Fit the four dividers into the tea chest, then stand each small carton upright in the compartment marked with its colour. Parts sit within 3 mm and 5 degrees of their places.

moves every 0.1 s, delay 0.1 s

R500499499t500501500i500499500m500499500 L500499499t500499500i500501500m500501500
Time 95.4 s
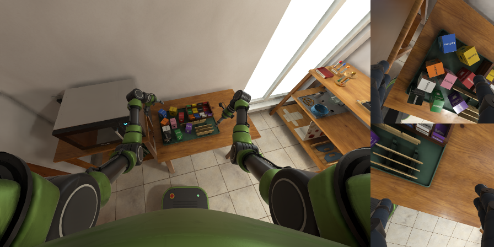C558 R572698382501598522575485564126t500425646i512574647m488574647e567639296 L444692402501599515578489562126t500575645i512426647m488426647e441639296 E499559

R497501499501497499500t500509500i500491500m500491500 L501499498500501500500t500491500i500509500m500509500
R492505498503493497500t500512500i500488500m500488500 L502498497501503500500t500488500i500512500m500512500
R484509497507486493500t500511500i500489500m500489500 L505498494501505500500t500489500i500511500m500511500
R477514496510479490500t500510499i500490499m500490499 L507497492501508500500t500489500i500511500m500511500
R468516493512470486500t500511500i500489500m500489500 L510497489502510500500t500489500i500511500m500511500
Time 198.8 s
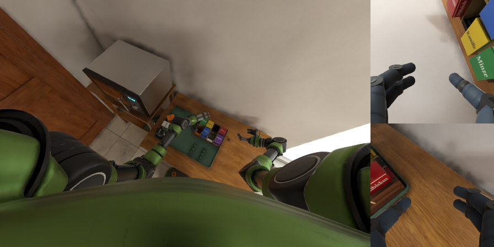C565 R611726334476569568594499533066t500458645i512541646m488541646e577649258 L538707359589524538467593519053t500535645i512466647m488466646e453652263 E505566

L471516504519524530500
L467517505517525530500
L463517506516525531500
L459517507515525532500
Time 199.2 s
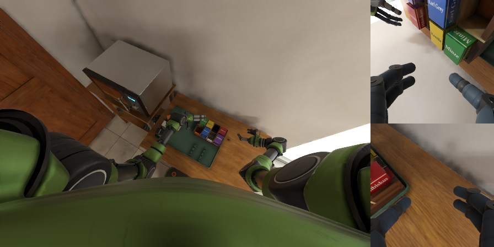C565 R611726334476569568594499533066t500458645i512541646m488541646e577649258 L529712360586546522450572548053t500535645i512466647m488466646e453651265 E505566

L455516508513524532500
L451515509512524533500
L447513509510524534500
L443511510509524535500
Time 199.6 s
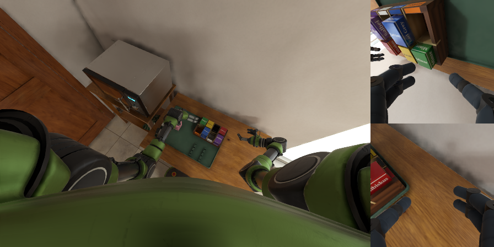C565 R611726334476569568594499533066t500458645i512541646m488541646e577649258 L516718362570571509446544571053t500535645i512466647m488466646e453651267 E505566

L439508511507523535500
L436505512506523535500
L433501512504522536500
L433500512503522536500
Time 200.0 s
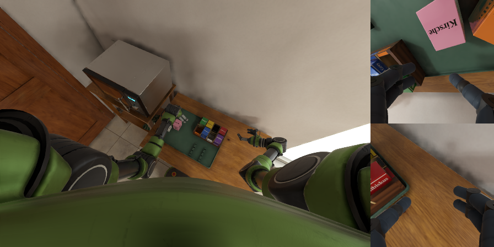C565 R611726334476569568594499533066t500458645i512541646m488541646e577649258 L497722366540591502455518587053t500535645i512466647m488466646e453651270 E505566

L441502510502518531500
L454507507502514524500
L471507504501509515500
hold
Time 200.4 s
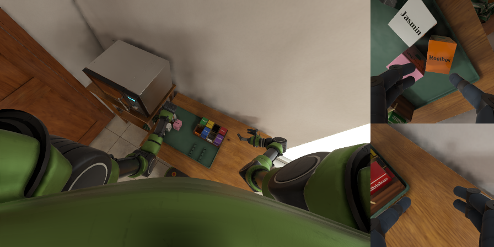C565 R612726334476569568594499533066t500458645i512541646m488541646e578649258 L477723369507600499471503596053t500535645i512466647m488466646e453650272 E505566

hold
hold
hold
L499506499500499500500
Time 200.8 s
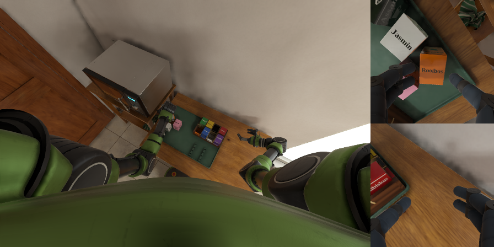C565 R612726334476569568594499533066t500458645i512541646m488541646e577649258 L473724370500600500475500597053t500535645i512466647m488466646e453650272 E505566

L499512498500498500500
L499517499
L499517499
L500512499
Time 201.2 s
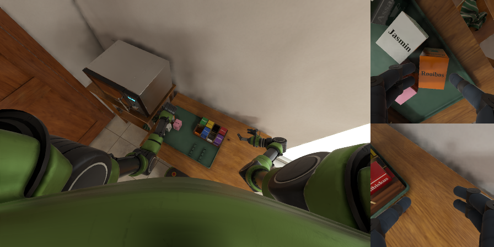C565 R612726334476569568594499533066t500458645i512541646m488541646e578649258 L473728370500600500473500596053t500535645i512466647m488466646e454650273 E505566

L500507499
hold
L499500499
hold
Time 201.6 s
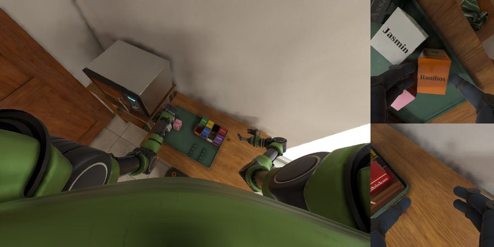C565 R612726334476569568594499533066t500458645i512541646m488541646e577649258 L473731370500600500473500596053t500535645i512466647m488466646e454650274 E505566

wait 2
Lt500496500i500504500m500504500
Lt500495500i500505500m500505500
Li500505500
Lt500495500i500505500m500505500
Lt500499500i500501500m500501500
Lt500496499i500503499m500503499
L499497499t500495499i500504499
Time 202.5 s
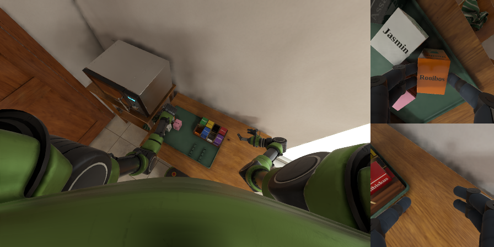C565 R612726334476569568594499533066t500458645i512541646m488541646e577649258 L473731370500600500473500596044t500531646i512470647m488470647e454650274 E505566

L499484499t500494499i500505499m500504499
L499468500
L500451500
L501442498
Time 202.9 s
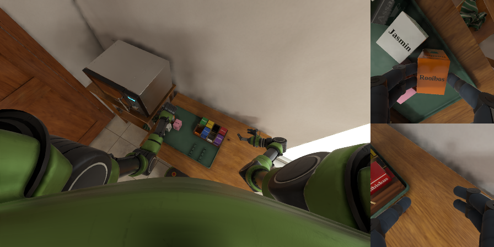C565 R612726334476569568594499533066t500458645i512541646m488541646e578649258 L473725370500600500473500596042t500530645i512471647m488471646e454650273 E505566

L508439495500497500500m500504500
L518442491500493500500
L533456485500487500500
L546472479500482500500
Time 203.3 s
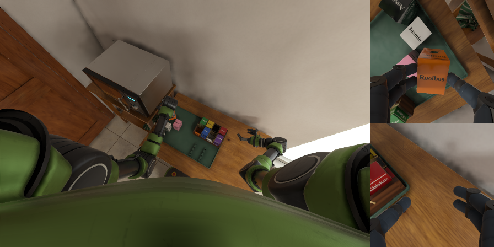C565 R612726334476569568594499533066t500458645i512541646m488541646e578649258 L476707369500600500469500595042t500530645i512471647m488471647e453651270 E505566

L555486476499478500500
L559494474499477500500
L560497474499476500500
L560499473500476500500
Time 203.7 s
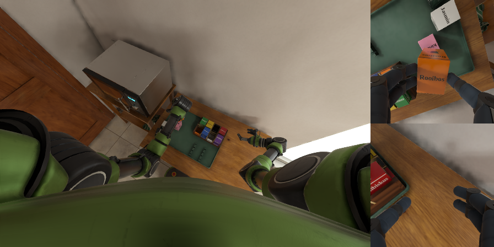C565 R611726334476569568594499533066t500458645i512541646m488541646e577649258 L493702362500600500449500586042t500530645i512471647m488471647e457650272 E505566

L560499474500476500500
L560500474500477499500
L559501474500477499500
L558504474500477499500
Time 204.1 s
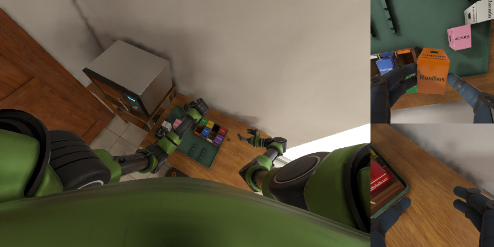C565 R611726334476569568594499533066t500458645i512541646m488541646e577649258 L512702354500600500428500570042t500530645i512471647m488471647e466648276 E505566

L549514477499480500500
L539526482499484500500
L524534488
L512535493
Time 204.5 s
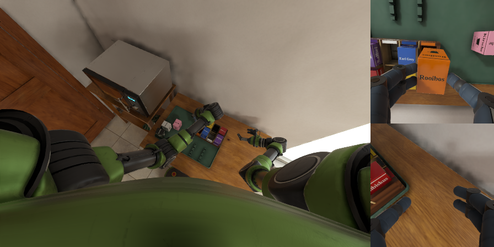C565 R611726334476569568594499533066t500458645i512541646m488541646e577649258 L528707347500600500415500553042t500530645i512471647m488471647e477644281 E505566

L503525497500498499500
hold
hold
hold
